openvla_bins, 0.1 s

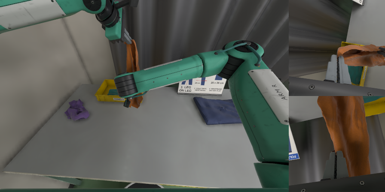R -38 -79 539, 11 -20 97, -99 -8 10, 2. L -70 -246 429, 32 4 95, -4 100 -3, 2. Base. Head 0 42. Camera 630, 0 -74 -67

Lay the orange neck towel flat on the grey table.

130 128 128 126 127 124 9 127 129 128 128 129 129 0 128 128 128 128 128
